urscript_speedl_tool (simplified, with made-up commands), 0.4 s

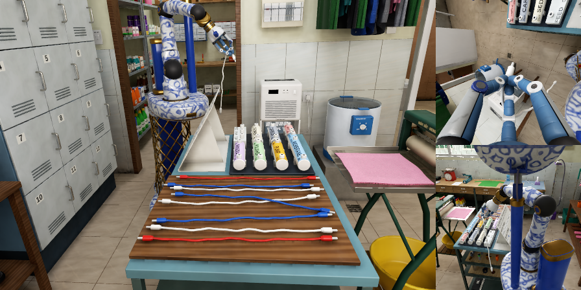R 60 126 1608, 63 78 -2, -68 56 47, 0, tips 0 -8 148, 5 3 147, -8 7 148. Base. Camera 1345, -1 37 93, 100 4 0

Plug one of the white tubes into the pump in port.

speedl(in_tool([0.000, 0.000, 0.000, 0.00, 0.00, 0.00]), a=5)
rq_move(255)
set_thumb([0.000, 0.000, 0.000])
set_index([0.000, 0.000, 0.000])
set_middle([0.000, 0.000, 0.000])
set_base([0.000, 0.033, -0.108])
